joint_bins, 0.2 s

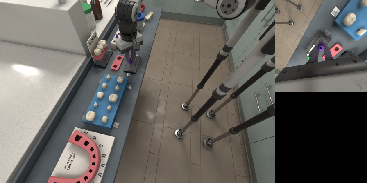R joints 27 92 -91 120 91 -88 125, 597 227 937, 0 0 -100, 54 84 0, 19. Torso joints 676. Base. Camera 378 669 1403, 21 -50 -84, -93 -37 -1

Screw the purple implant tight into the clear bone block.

128 128 128 128 128 128 127 69 128 128 128 128
